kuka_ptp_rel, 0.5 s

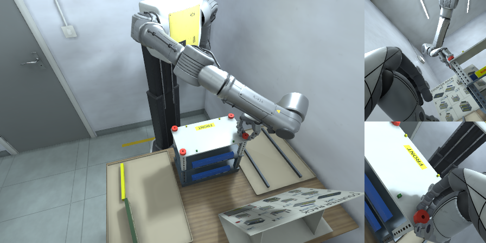R joints 87 35 -108 44 -47 102 23, 647 -192 275, 0 -1 -100, -100 8 0, 18, tips 16 32 134, 26 68 136, 7 66 135, -11 46 61. L joints -26 30 -44 123 28 21 -25, 370 82 162, 74 -52 -42, -34 24 -91, 19, tips 12 -8 134, 22 -42 120, 5 -43 116, -11 -41 115. Torso joints 932. Base. Camera 825 -733 871, -50 50 -71, 72 70 -2

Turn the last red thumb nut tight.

R: PTP_REL {A1 -5.03, A2 15.37, A3 5.47, A4 18.73, A5 12.29, A6 -30.40, A7 46.06}
R: GRIP(3.2)
R: SET_thumb({thumb_x -0.4, thumb_y -0.1, thumb_z 0.0})
R: SET_ring({ring_x 0.0, ring_y 1.0, ring_z -1.1})
L: PTP_REL {A1 0.08, A2 0.03, A3 -0.04, A4 -0.18, A5 0.03, A6 0.15, A7 0.03}
SET_torso({t1 0.9})
